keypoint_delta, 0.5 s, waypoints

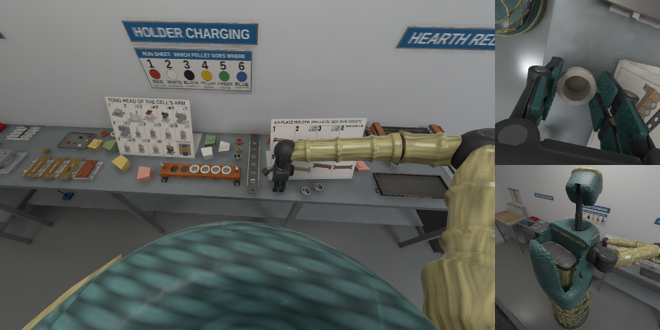R 142 735 422, 1 100 -1, 6 1 100, 45. Base. Camera 1638, 0 81 59, 100 0 0

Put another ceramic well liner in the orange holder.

R540449463501500503499501493 B500500500
